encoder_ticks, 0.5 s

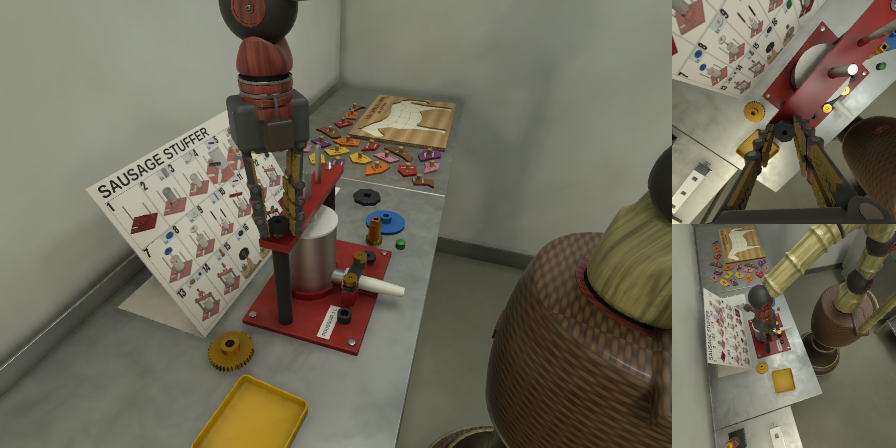R joints -29 7 28 90 1 55 -121, 516 271 230, -1 0 -100, -52 -86 0, 31. Torso joints 261. Camera 185 618 560, 45 -68 -58, -83 -56 2
1720,2128,2363,3075,2056,2675,677,31,261

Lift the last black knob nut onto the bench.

1719,2127,2362,3075,2050,2681,143,22,261
